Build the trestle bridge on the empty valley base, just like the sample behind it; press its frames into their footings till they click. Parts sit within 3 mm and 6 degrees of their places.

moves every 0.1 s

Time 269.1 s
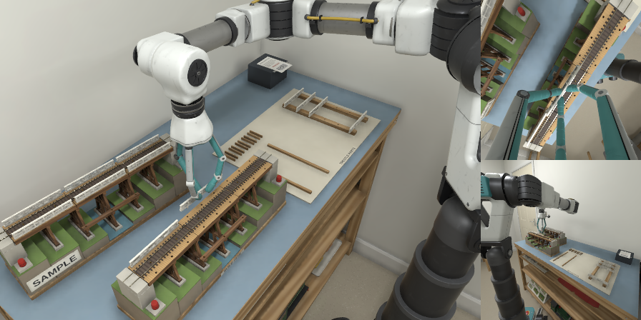C541 R478659406504600497579495439011t500497699i514508701m486508700e524592482

R497509494
hold
hold
hold
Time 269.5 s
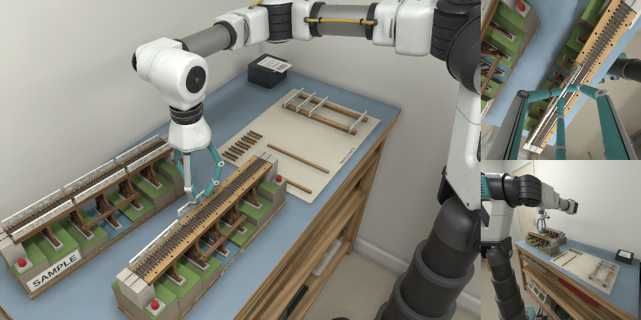C541 R478661405504600497579495439011t500497699i514508701m486508700e524593481

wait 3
R502499499
R503499499
hold
R503499499
hold
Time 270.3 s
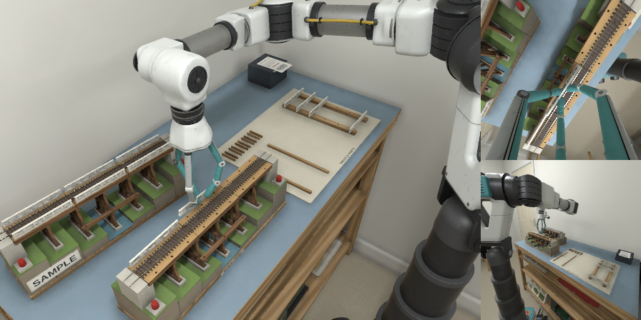C541 R478662405504600497579495439011t500497699i514508701m486508700e524593481

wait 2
R501499499500499498500
R499501498499497496500
R499503497499496494500
R498504498
